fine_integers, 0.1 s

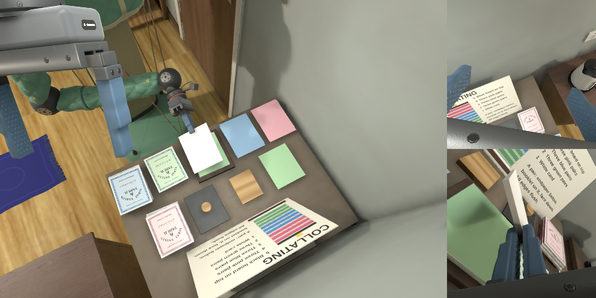R 535 18 924, 94 -24 -24, 10 -48 87, 5. L 761 -241 1590, 62 -38 -69, -67 -71 -21, 110. Base. Camera 946 -195 1859, -28 25 -93, 64 77 2
53521,1844,92409,18162,8454,12114,542,76052,-24103,159043,25532,-11495,11953,11000,0,0,0

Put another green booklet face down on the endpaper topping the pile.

54030,3277,90660,16015,10823,10071,48,76039,-24121,159052,25531,-11506,11961,11000,0,10,4
